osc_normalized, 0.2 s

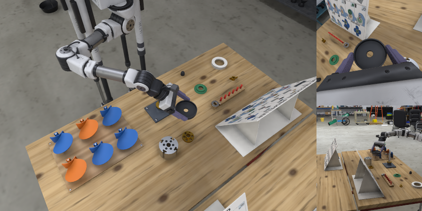R 807 -26 180, 55 54 -63, 71 -71 0, 92. Base. Camera 1177 -411 952, -48 32 -82, 57 82 -1

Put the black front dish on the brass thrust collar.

[-0.260, -0.047, 0.126, -0.008, -0.006, 0.027, -0.49, 0.000, 0.000, 0.000]
